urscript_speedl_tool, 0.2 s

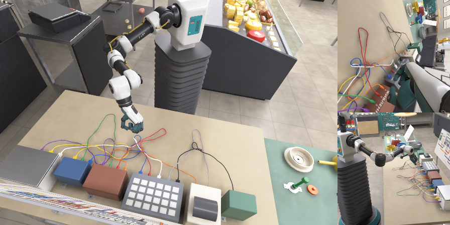R -134 709 485, -32 84 -43, 95 26 -20, 8, tips 18 31 106, 18 63 108, 7 44 74, -10 40 66, -21 39 60. Base. Camera 910, 5 75 66, 100 -7 0

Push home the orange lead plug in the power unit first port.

speedl(in_tool([-0.035, -0.019, -0.064, 0.00, 0.00, 0.00]), a=5)
rq_move(234)
set_thumb([0.000, 0.000, 0.000])
set_index([0.000, 0.000, 0.000])
set_middle([0.000, 0.000, 0.000])
set_ring([0.000, 0.000, 0.000])
set_little([0.000, 0.000, 0.000])
set_base([0.000, 0.000, 0.00])
